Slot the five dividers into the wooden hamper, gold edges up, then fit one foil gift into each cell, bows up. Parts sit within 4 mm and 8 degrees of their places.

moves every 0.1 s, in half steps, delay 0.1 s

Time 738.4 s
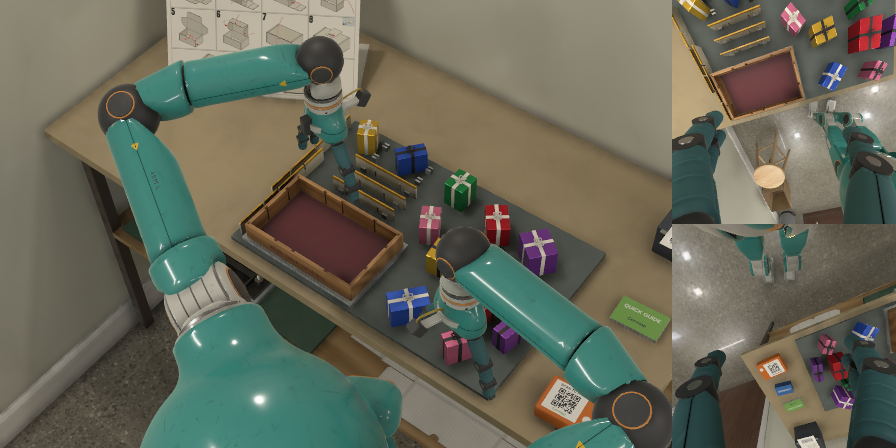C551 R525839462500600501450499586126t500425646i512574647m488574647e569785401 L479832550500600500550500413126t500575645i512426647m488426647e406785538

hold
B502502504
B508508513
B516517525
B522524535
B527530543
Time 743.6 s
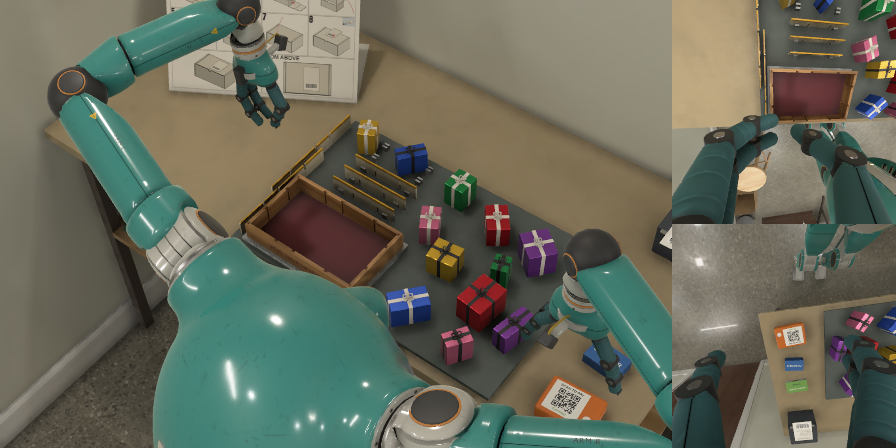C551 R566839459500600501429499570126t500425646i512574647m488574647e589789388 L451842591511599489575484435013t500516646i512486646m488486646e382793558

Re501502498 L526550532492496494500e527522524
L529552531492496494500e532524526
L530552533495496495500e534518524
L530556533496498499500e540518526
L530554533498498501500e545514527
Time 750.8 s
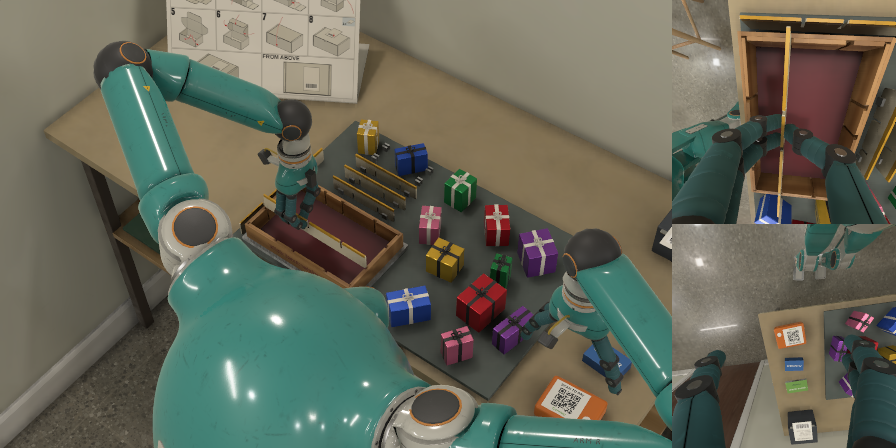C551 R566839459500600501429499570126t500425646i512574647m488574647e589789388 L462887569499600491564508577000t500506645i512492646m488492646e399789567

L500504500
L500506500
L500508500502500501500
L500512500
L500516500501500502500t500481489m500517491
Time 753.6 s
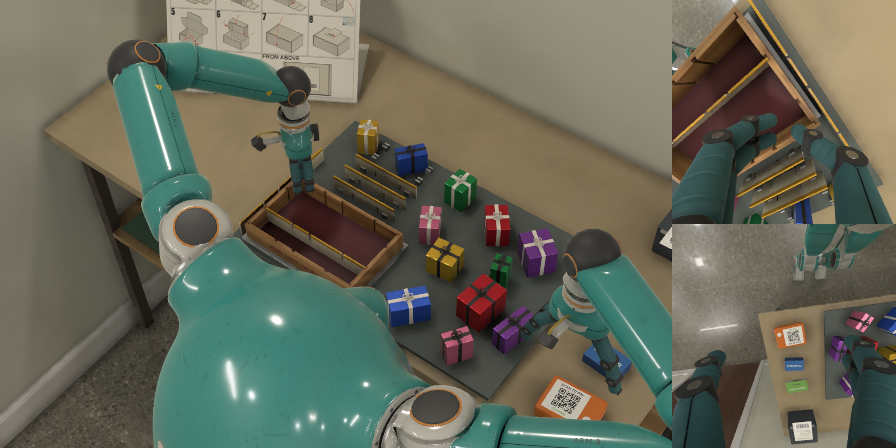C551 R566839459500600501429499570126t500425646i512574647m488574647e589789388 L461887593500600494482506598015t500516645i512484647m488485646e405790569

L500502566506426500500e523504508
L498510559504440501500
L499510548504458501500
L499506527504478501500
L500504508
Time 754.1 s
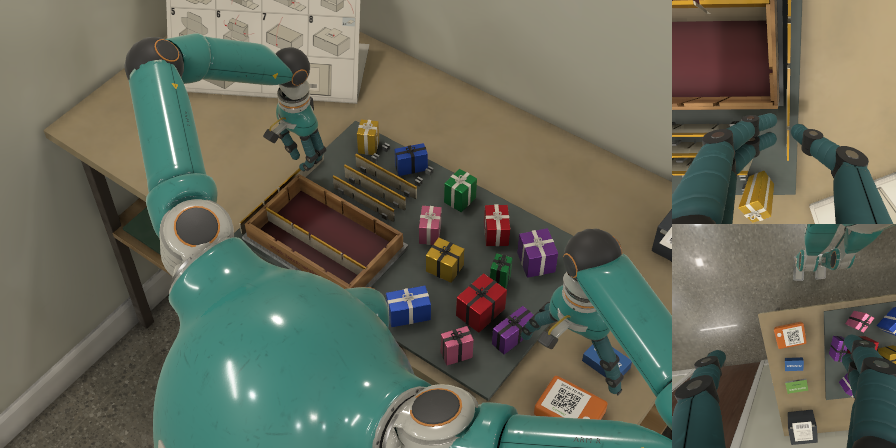C551 R566839459500600501429499570126t500425646i512574647m488574647e589789388 L461889611500600499425501566015t500516645i512484647m488485646e411792572

hold
L500500500
L500502500500500500500
L500516500
L499532498
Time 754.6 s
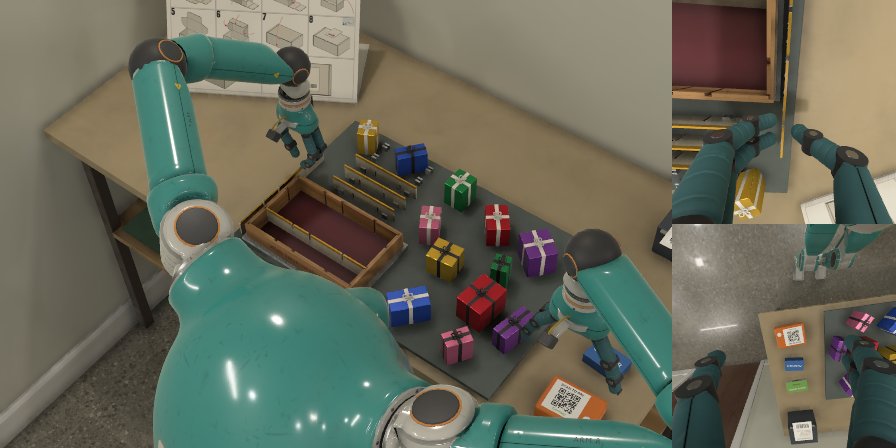C551 R566839459500600501429499570126t500425646i512574647m488574647e589789388 L461890612500600500423500563015t500516645i512484647m488485646e412792572

L499538498500502500500
L500534500
L500520500
hold
hold
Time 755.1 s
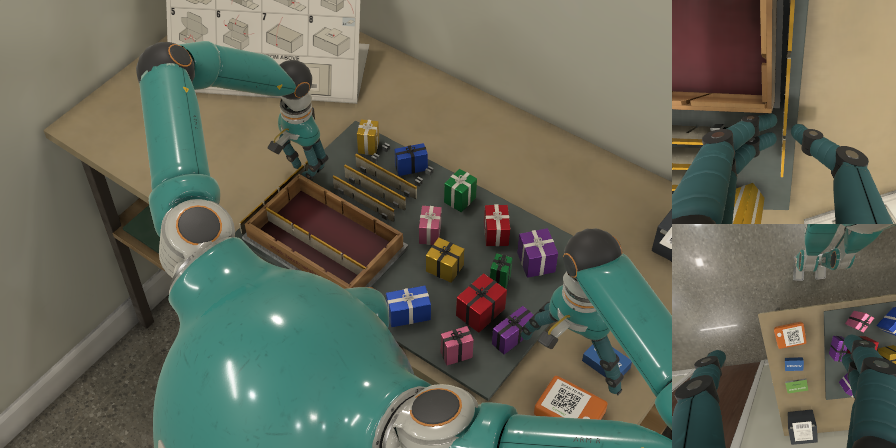C551 R566839459500600501429499570126t500425646i512574647m488574647e589789388 L461897612500600500423500564015t500516645i512484647m488485646e414796573

Lt500496500i500504500m500503500
Li500505500
Lt500496500i500505500m500504500
Lt500496500i500505500m500504500
Lt500496500i500505500m500504500
Lt500496500i500505500m500504500
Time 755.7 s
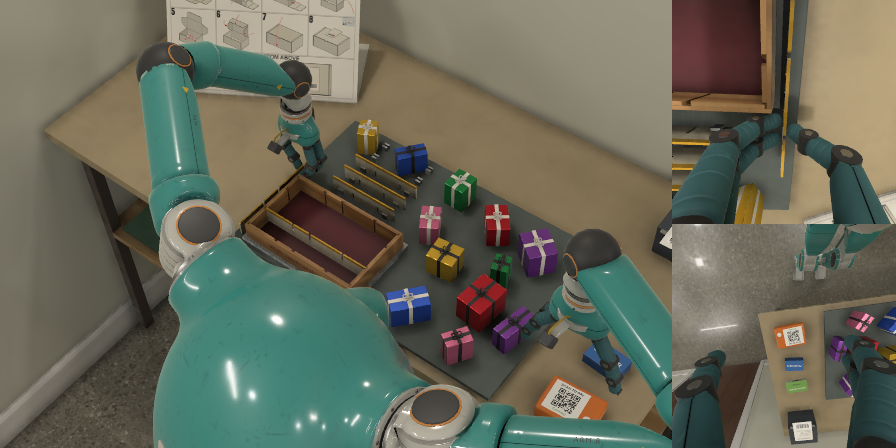C551 R566839459500600501429499570126t500425646i512574647m488574647e589789388 L461897612500600500423500564005t500511645i512490647m488489646e414796573

Lt500496501i500505500m500504501
Lt500501500i500501499m500504500
L500502500i500500499m500505500
Lt500491495i500508496m500505497
Lt500481491i500514494m500510495
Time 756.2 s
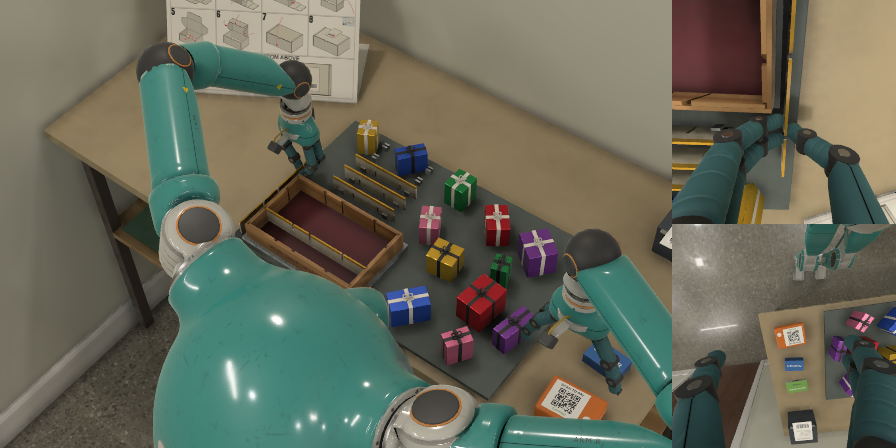C551 R566839459500600501429499570126t500425646i512574647m488574647e589789388 L461897612500600500423500564001t500511646i512493647m488493647e414796573

Lt500476487i500518492m500514492
L500496500t500478488
L500476500m500515492
L501452498500502500500i500518491
L509432489500512500500
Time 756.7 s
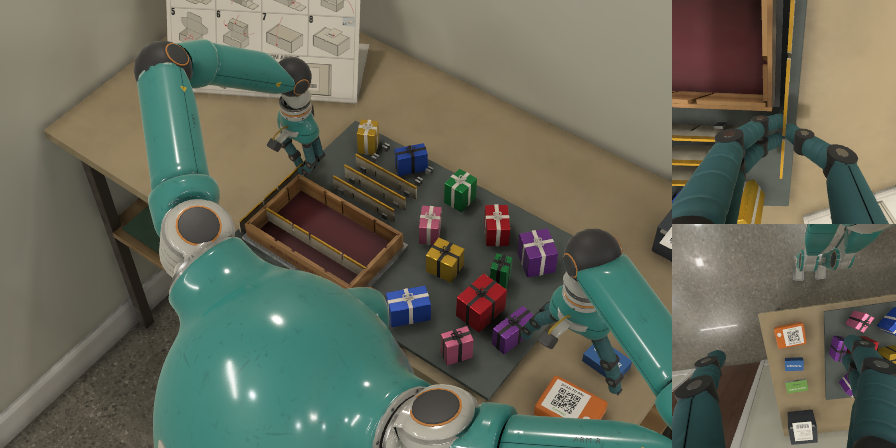C551 R566839459500600501429499570126t500425646i512574647m488574647e589789388 L461894612500600500423500564000t500508645i512494646m488494646e413795573

L518428474498524501500
L534454449496544501500
L545484429496564501500
L548500426496574501500e521490502
L545500431496574501500
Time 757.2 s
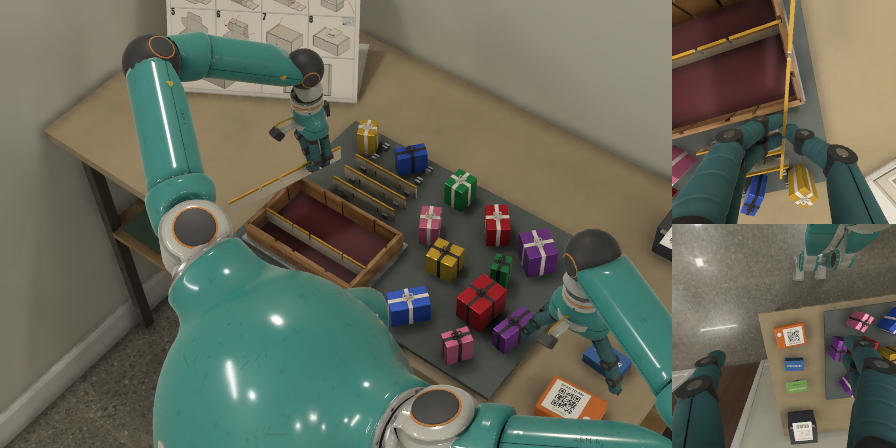C551 R566839459500600501429499570126t500425646i512574647m488574647e589789388 L469882599499600499454501589000t500508645i512494646m488494646e410789571

L542500434496574501500
L540502435494574502500
L542500434494574500500
L543500432494574500500
L546500427496570499500e541496505
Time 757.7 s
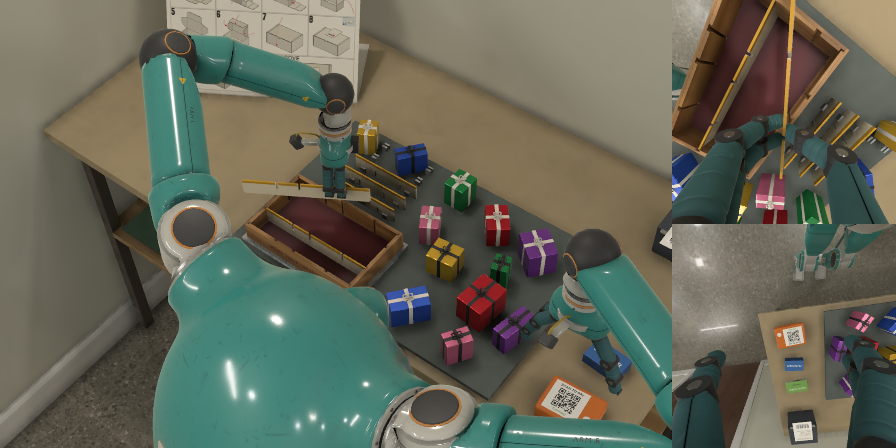C551 R566839459500600501429499570126t500425646i512574647m488574647e589788388 L480882581497600496522504597000t500508645i512494646m488494646e417788572

L548500425495566497500e547494504
L538504442496550499500
L525508462498530499500
L509508481498514499500
hold
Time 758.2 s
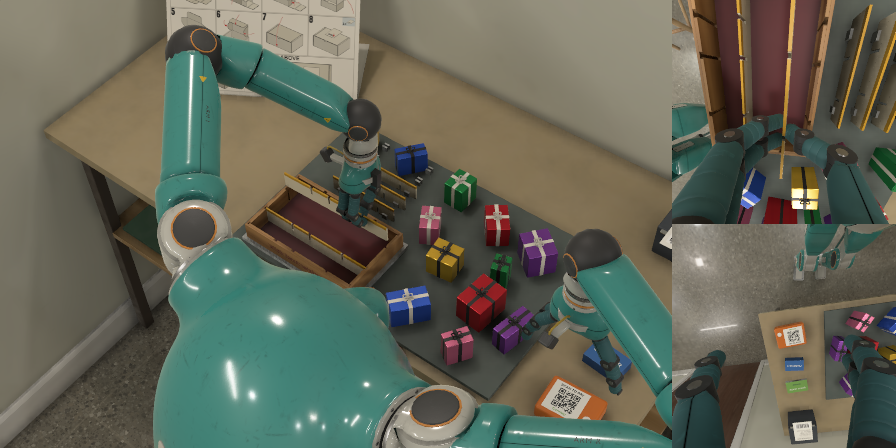C551 R566839459500600501429499570126t500425646i512574647m488574647e589788388 L489884566496600495563507577000t500508645i512494646m488494646e427788573

L500500500
Lt500480489
hold
L500504500501500504500
L500508500504500507500
L500510500504498507500
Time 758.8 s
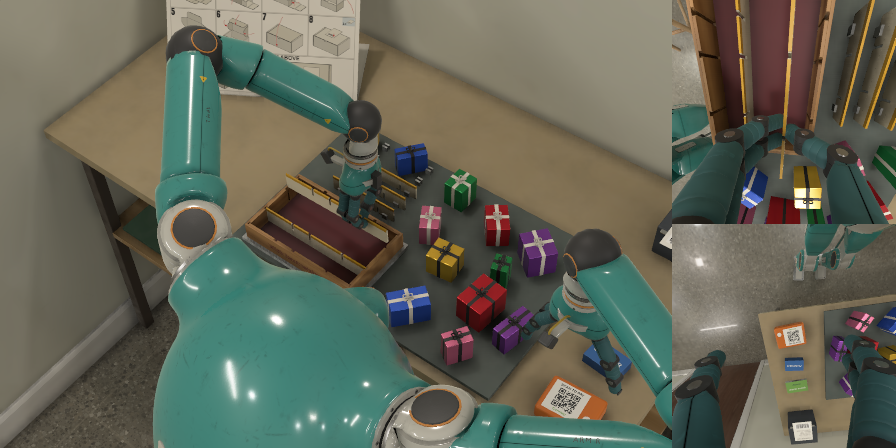C551 R566839459500600501429499570126t500425646i512574647m488574647e589788388 L490884566496600494563507577000t500508645i512494646m488494646e428788573

L500510500504498505500
L500510500
L500510500501500502500
L500508500
L500506500i500519490
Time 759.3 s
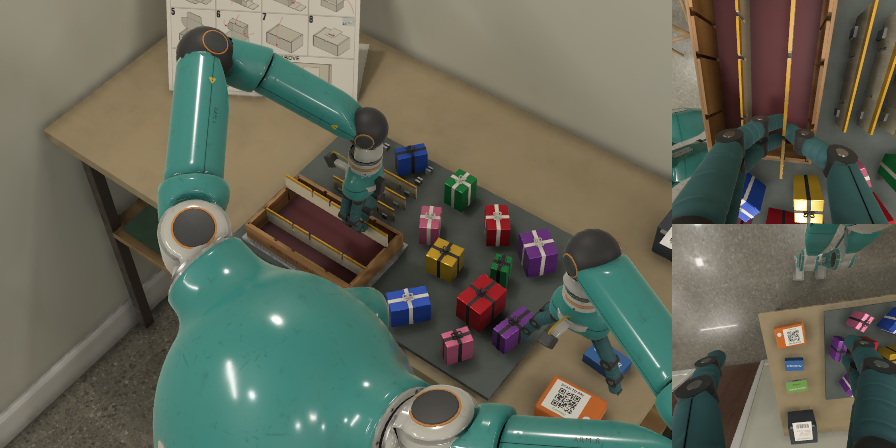C551 R566839459500600501429499570126t500425646i512574647m488574647e589788388 L489887566491600497562508578000t500508645i512494646m488494646e432789573

L500506500499500498500
L498508501
L498512501497500497500
L498514501
L501520502
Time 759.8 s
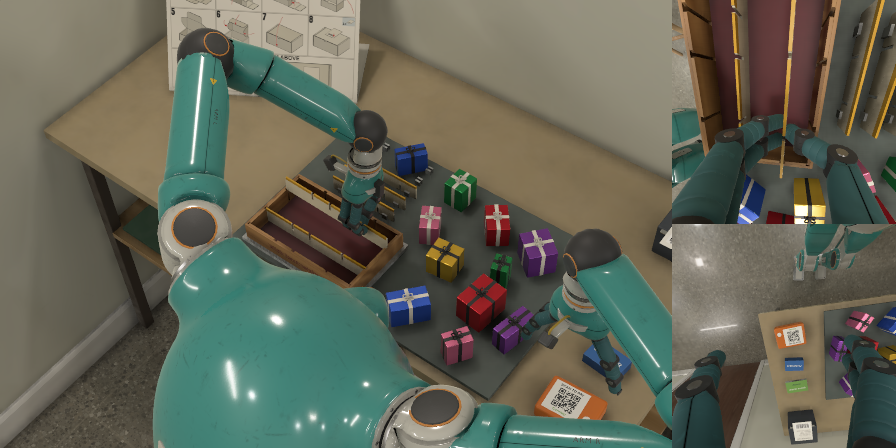C551 R566839459500600501429499570126t500425646i512574647m488574647e589788388 L489889566492600496563508578000t500508645i512494646m488494646e432790573

L500526500
L500526500
L500522500499500498500
L500516500
L500510500
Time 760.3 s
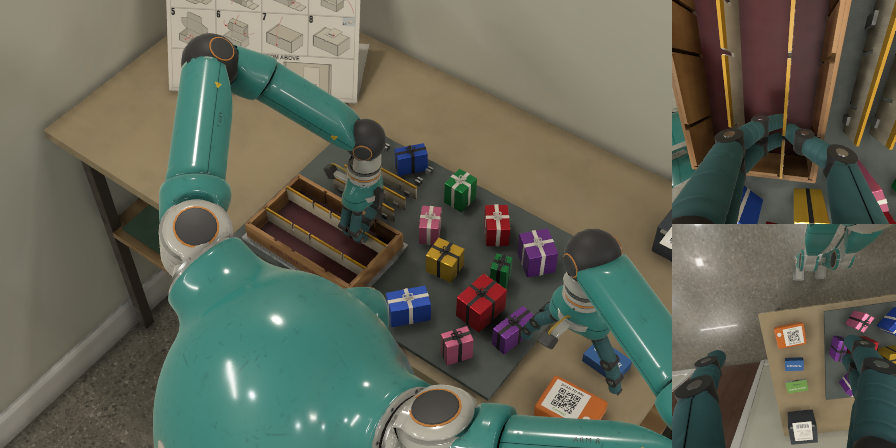C551 R566839459500600501429499570126t500425646i512574647m488574647e589788388 L489895566493600495563508578000t500508645i512494646m488494646e433794574

hold
L500504500
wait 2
L500502500t500490496i500510496m500507497
Lt500499500i500501500m500501500
L500500500t500501500i500499500m500499500
L500496500t500503500i500497500m500498500
L501476502t500504499i500497499m500497499
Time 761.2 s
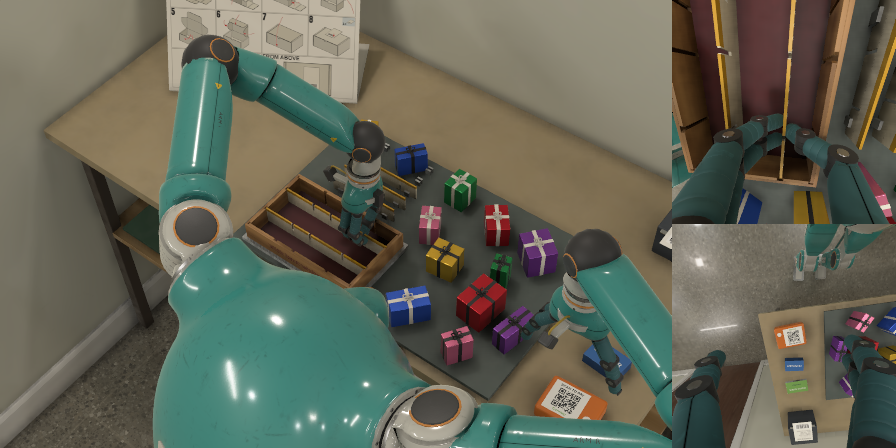C551 R566839459500600501429499570126t500425646i512574647m488574647e589789388 L489896566493600495563508578000t500510645i512492647m488492646e433794574

L501456510501500498500t500507500i500492500m500493500
L501454541503500495500i500493500m500493500
L503468578505502495500m500494500
L504486598505502495500e492500500
L504502598505500495500m500499500e501508502
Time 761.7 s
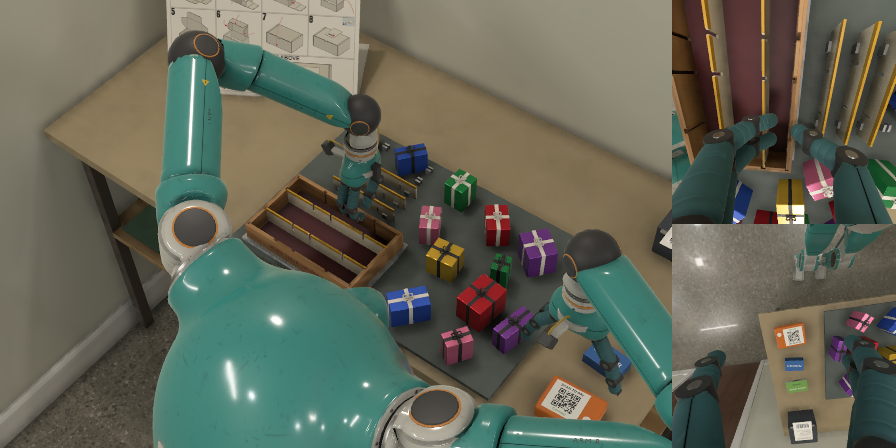C551 R566839459500600501429499570126t500425646i512574647m488574647e589788388 L490887578497600498563504577015t500517645i512485647m488484646e428791574

L504516576505500495500
L502524545
L501518520
hold
L500500500
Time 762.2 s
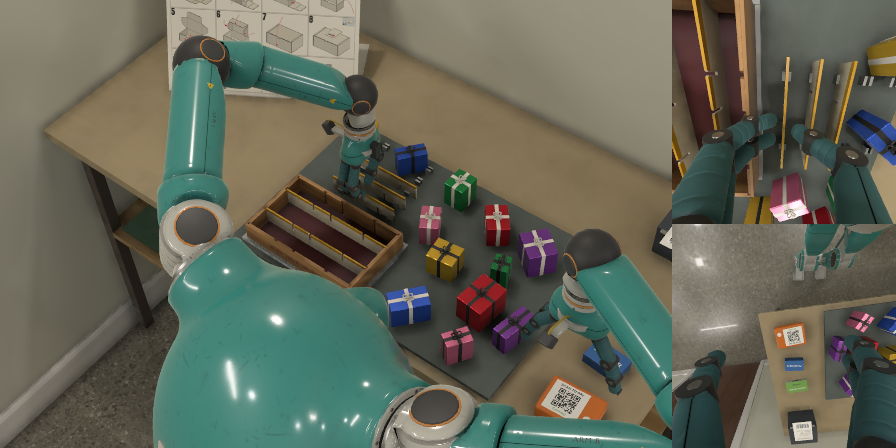C551 R566839459500600501429499570126t500425646i512574647m488574647e589789388 L491890592500600500563501577016t500517645i512484647m488484646e429794574

hold
L498504501
L498514501
L498526499
L499532498
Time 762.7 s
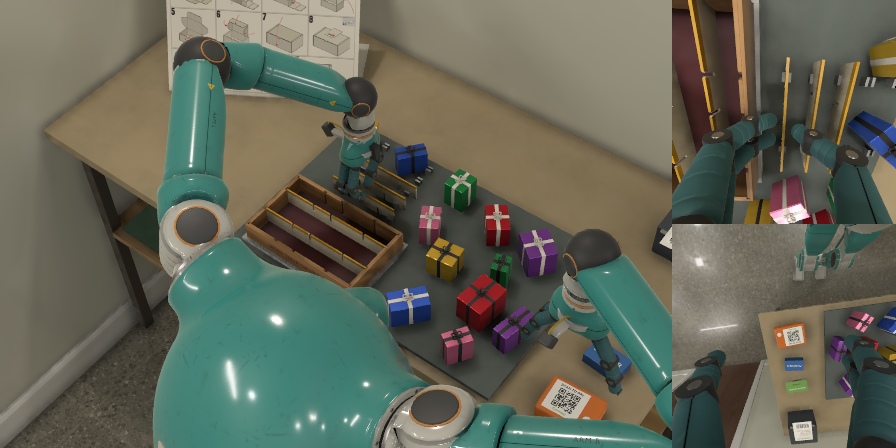C551 R566839459500600501429499570126t500425646i512574647m488574647e589788388 L491892592500600500563500577016t500517645i512484647m488484646e429795575

L500528500502500499500
L500516500
hold
Lm500499501
hold
Lt500496500i500504500m500502501
Lt500495500i500505500m500504500
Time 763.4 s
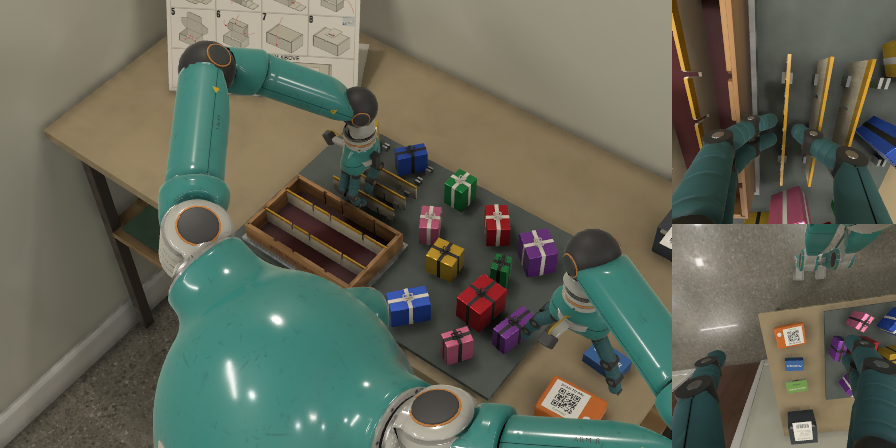C551 R566839459500600501429499570126t500425646i512574647m488574647e589788388 L491897592500600500563500577015t500517645i512485646m488485646e431798575

Lt500495500m500505500
Lt500495500i500505500m500505500
Lt500495500i500505500m500505500
Lt500495500i500505500m500505500
L500496500t500495500i500505500m500505500
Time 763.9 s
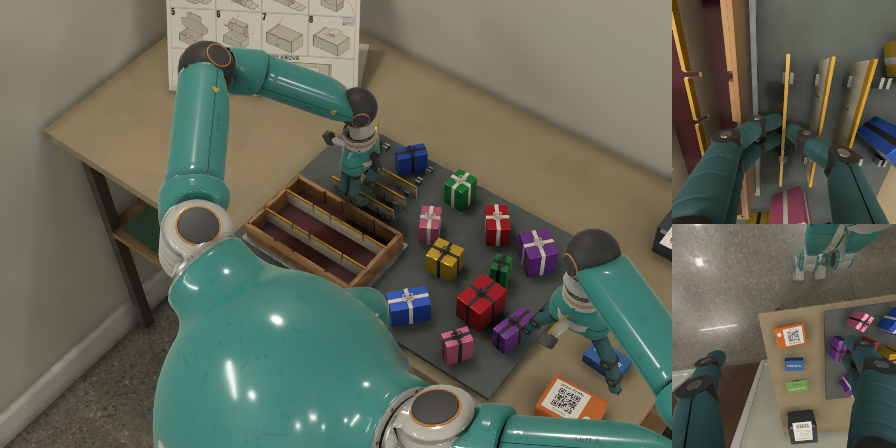C551 R566839459500600501429499570126t500425646i512574647m488574647e589788388 L491897592500600501563500577001t500509646i512491647m488491647e431798575

L500474500t500493496i500506497m500505497
L496450499500496500500t500485491i500512494m500511494
L479436491499478498500t500479487i500517491m500516491
L462438482498458499500i500516492
L452460478498440499500e446468486
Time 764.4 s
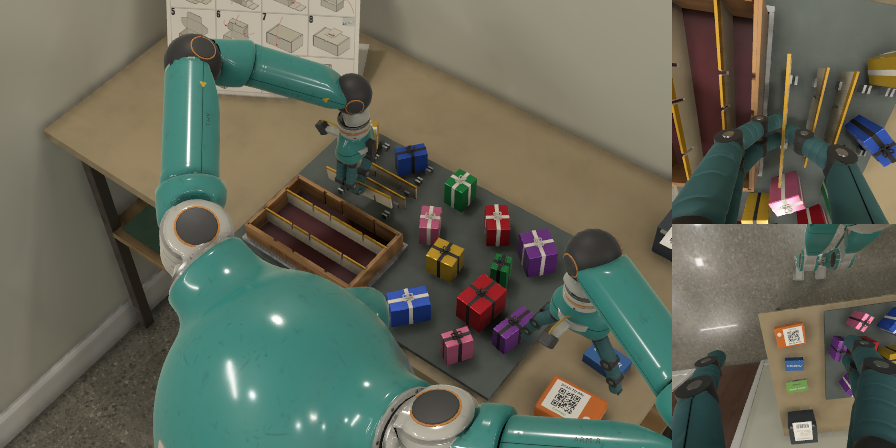C551 R566839459500600501429499570126t500425646i512574647m488574647e589788388 L488886590501600501554499584000t500507645i512493646m488493646e426793574

L450486477496426499500e451478487
L452500476495420497500e453488488
L454502477495420497500
L455500479496420499500
L455498479494420500500
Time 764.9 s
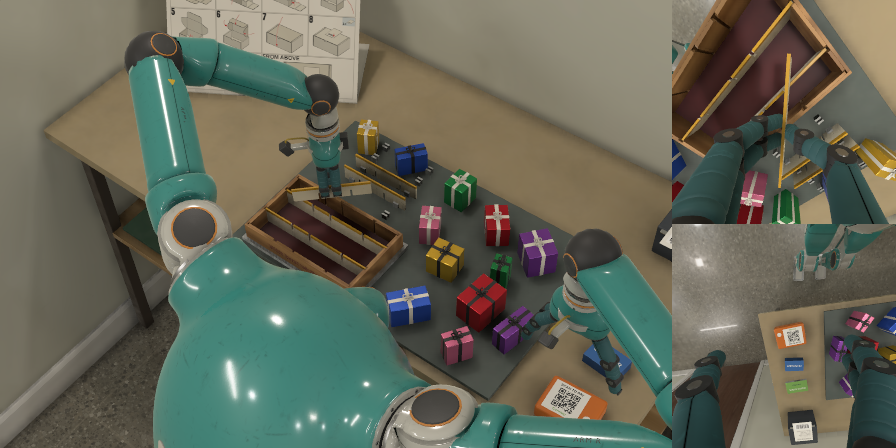C551 R566839459500600501429499570126t500425646i512574647m488574647e589789388 L475883584503600498488502599000t500507645i512493646m488493646e411787570

L452500478494420500500
L450500477494422500500
L455504479494434500500
L464508483496450501500
L480508489496472501500
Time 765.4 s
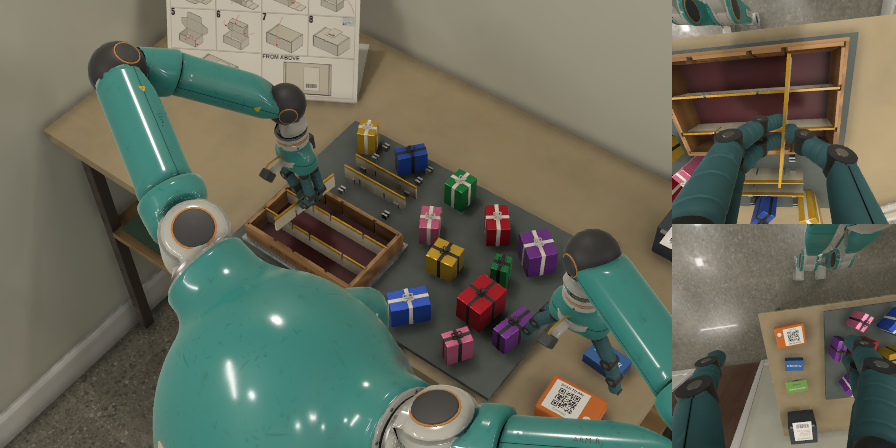C551 R566839459500600501429499570126t500425646i512574647m488574647e589788388 L462884579506600496429507570000t500507645i512493646m488493646e398787565

L493504496498490501500
hold
hold
L501502502496500501500
L501506502492498502500e514498506
